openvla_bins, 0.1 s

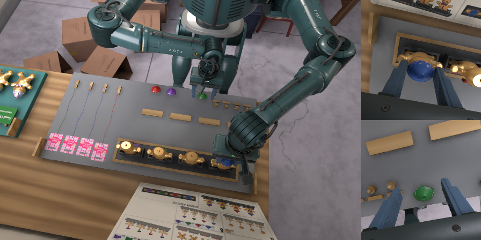R 88 -96 751, -3 51 86, -99 -15 5, 62. L 142 124 588, 0 51 86, -98 -16 9, 40. Base. Camera 746, 1 -35 -94

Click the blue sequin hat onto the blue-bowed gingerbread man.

128 128 128 128 128 128 143 128 128 128 128 128 128 71 128 128 128
